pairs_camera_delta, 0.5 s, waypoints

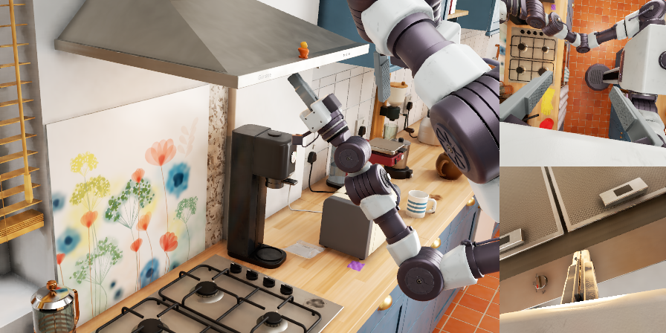R 89 -207 1261, -60 -80 3, -44 30 -85, 0. L 258 -99 883, 20 72 67, 73 35 -59, 104. Camera 1899, 5 -93 -36

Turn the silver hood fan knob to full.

R: position x=+29 y=+5 z=+35 rotation rx=+9.3 ry=-2.0 rz=+17.0 grip=+18 | L: position x=+1 y=+0 z=+1 rotation rx=+0.0 ry=-0.1 rz=+0.1
